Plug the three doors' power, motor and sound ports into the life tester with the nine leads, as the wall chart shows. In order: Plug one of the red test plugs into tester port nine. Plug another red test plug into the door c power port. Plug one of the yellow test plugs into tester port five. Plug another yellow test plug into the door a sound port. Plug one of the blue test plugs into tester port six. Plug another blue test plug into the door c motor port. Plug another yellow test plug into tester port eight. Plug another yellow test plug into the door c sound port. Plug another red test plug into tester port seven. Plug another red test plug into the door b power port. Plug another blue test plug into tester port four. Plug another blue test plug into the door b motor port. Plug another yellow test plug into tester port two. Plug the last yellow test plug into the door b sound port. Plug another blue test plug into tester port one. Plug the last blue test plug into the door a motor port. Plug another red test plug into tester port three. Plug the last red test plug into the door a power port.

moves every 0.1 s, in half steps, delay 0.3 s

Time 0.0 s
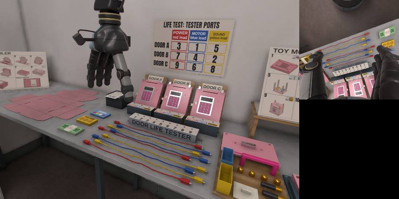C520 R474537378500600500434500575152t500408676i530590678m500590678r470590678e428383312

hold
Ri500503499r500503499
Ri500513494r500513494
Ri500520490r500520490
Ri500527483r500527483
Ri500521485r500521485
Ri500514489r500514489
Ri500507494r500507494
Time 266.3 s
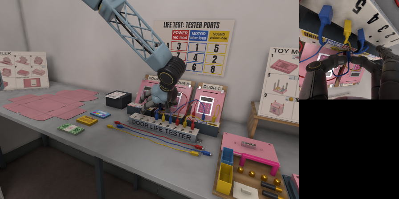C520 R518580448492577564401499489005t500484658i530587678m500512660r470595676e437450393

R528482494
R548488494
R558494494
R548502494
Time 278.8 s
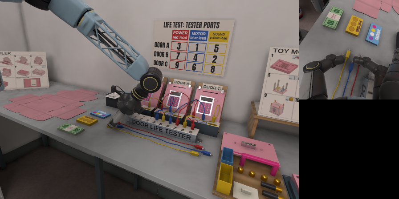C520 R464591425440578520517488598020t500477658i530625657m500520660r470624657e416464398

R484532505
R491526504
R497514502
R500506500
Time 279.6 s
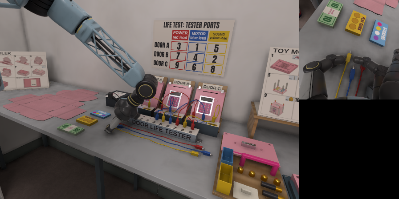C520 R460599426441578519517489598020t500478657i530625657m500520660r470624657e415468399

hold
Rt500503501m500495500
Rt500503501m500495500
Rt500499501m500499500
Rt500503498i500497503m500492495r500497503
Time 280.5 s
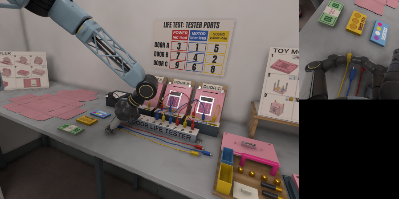C520 R460599426440578519516489598007t500483656i530622659m500512659r470622659e415468399

R499466496t500506498i500492506m500491496r500492506e495474496
R500478497i500492505r500492505e496486498
Ri500492505r500492505
Rt500507497i500492505m500489495r500492505
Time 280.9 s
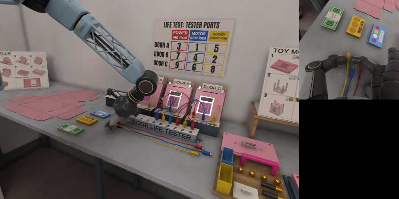C520 R460593425440578519516488598005t500483657i530612667m500512659r470612667e413464398

Ri500492505r500492505
Ri500493504r500493504
Re520480497
Re540458493
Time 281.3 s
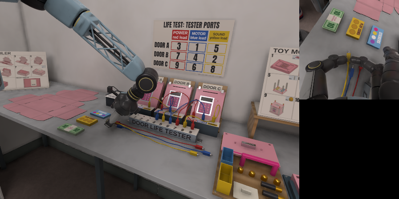C520 R460592425440578519516488598005t500483657i530603673m500512660r470603673e413464398

Rt500508496i500498500m500488493e547450489
Rt500509495m500485491r500499500e546454488
Rt500511494i500498501m500483490e548456487
Rt500512493i500498501m500481488r500499500e549458485
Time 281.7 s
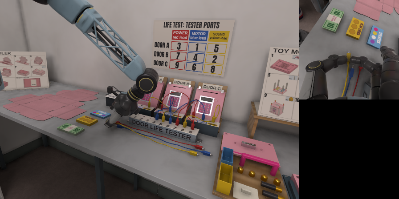C520 R460592425440578519516488598005t500484657i530598675m500512660r470598675e420457397

Rt500514492m500479486r500497501e548460484
Rt500515491m500476484e548464484
Re550466483
Re551470481
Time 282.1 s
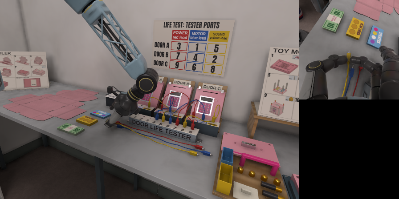C520 R460592425440578519516488598005t500484657i530595676m500512660r470596676e430448394

Re550470480
Re549472478
Re550474477
Rt500514492i500499500m500478486e550478477
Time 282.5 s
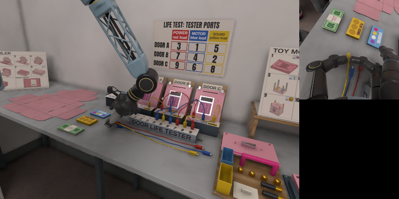C520 R460593425440578519516488598005t500484657i530595676m500512660r470595676e441442390

Rt500511493i500498501m500482488r500499501e550480477
Rt500513492i500499500m500479487r500499500e549480475
Rt500511493m500482488e549484475
Rt500508495i500498501m500486492r500498501e549488475
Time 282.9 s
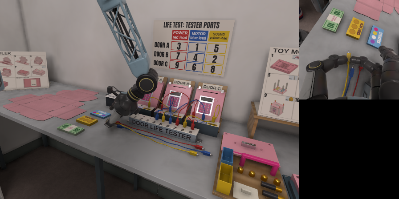C520 R460592425440578519516488598005t500484658i530594676m500512660r470594676e452437385

Rt500506496i500499500m500489494r500499500e548486474
R499496496i500501500r500500501e542488476
R489492486498496497500r500501500e515480484
R475488471498494494500t500507496
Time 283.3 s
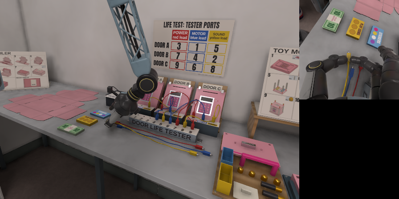C520 R460592425440578519516488598005t500484657i530592677m500512660r470593677e462434379

R457482453498490487500t500508496m500488493r500501499
R443476435497486482500t500507496r500500499
R434468427497484480500t500508496r500501499
R432468421497482477500t500509495m500485491
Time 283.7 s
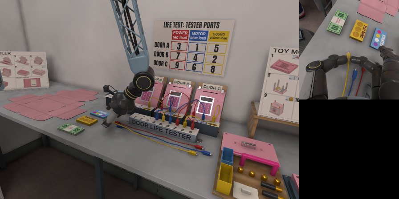C520 R455590419443581516512489599005t500484657i530594677m500512660r470594677e461427376

R431468419496478475500t500511494m500483490
R432468421498476474500t500512493m500481488
R438474424498476471500t500514492m500478486
R444482427500476470500t500515491m500476484
